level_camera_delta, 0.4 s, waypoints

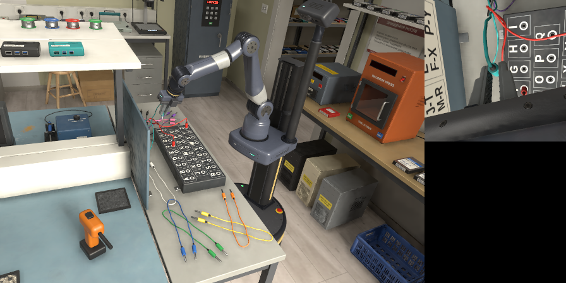R -150 721 1408, -34 92 19, 79 17 59, 12. Base. Camera 924, 6 52 85, 99 -12 0

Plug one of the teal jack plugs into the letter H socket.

R516517521525486519488
